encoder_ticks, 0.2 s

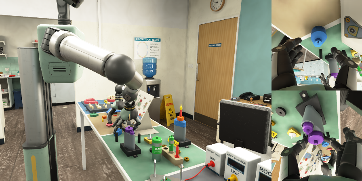R joints 70 46 -99 121 -53 -16 -23, 381 -71 132, 0 40 -92, -100 3 1, 41, tips 0 -33 145, 23 78 145, 0 26 146, -23 86 142. L joints 56 63 -93 119 -53 -8 -61, 325 185 84, -12 -40 -91, 95 -30 1, 83, tips 0 51 145, 23 -50 146, 0 -50 147, -23 -50 146. Torso joints 926. Base. Camera 289 -1080 525, 13 98 -17, 99 -13 0
2843,2570,920,3423,1445,1867,1784,41,0,-33,145,23,78,145,0,26,146,-23,86,142,2682,2763,995,3404,1442,1953,1350,83,0,51,145,23,-50,146,0,-50,147,-23,-50,146,926,0,0,2048

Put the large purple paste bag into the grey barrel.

2841,2568,919,3422,1446,1863,1782,27,0,-34,145,23,79,145,0,25,146,-23,87,141,2656,2739,986,3360,1470,1946,1320,72,0,44,145,23,-44,146,0,-45,147,-23,-44,146,926,0,0,2048
